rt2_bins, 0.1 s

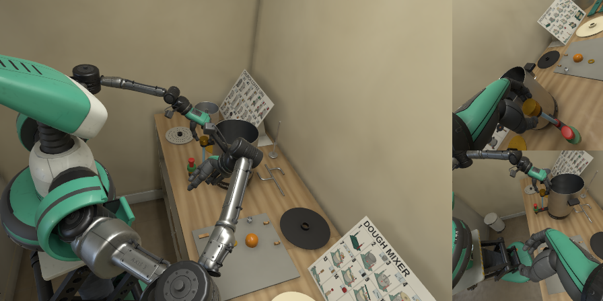R 307 -170 412, -68 17 -71, 58 72 -38, 29, tips 15 25 124, 24 69 125, 6 69 125, -10 40 66, -21 39 60. L 534 169 259, 12 -11 -99, -71 69 -16, 41, tips 15 -19 124, 24 -75 125, 6 -75 125, -10 -42 61, -21 -40 55. Base. Camera 34 -704 1034, 45 63 -64, 84 -54 6

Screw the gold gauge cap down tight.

0 128 128 128 128 128 128 176 128 128 128 128 128 128 128 128 128 128 128 128 128 128 128 128 128 128 128 128 154 145 128 128 128 128 128 128 128 128 128 128 128 129 128 129 129 128 128 128
